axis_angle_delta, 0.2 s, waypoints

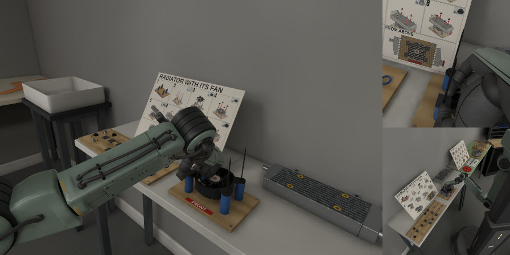R 358 342 61, -33 25 -91, 67 75 -4, 8, tips 22 36 129, 24 73 130, 8 53 78, -14 50 70. Base. Camera 384 -228 445, -5 92 -39, 100 7 4

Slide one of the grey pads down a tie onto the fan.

position: 0.0 0.0 -0.1; gripper: 0.9; thumb: 0.0 -0.1 0.0; index: 0.0 0.2 0.0; middle: 0.0 0.0 -0.1; ring: 0.0 0.0 0.1
base: -0.1 0.0 0.0
